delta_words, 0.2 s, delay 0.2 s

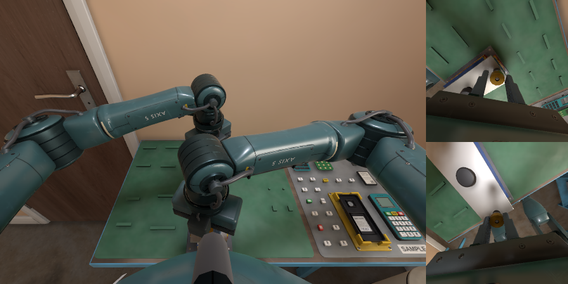R -9 392 154, 1 100 -1, 94 -1 -34, 27. L -10 389 340, 0 100 1, 74 -1 67, 37. Base. Head 0 43. Camera 503, 0 68 73, 100 0 0

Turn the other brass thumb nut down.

R left 1 away 2 tipaway 1 cw 32 open 10 L right 0 ccw 32 close 20 B500500500
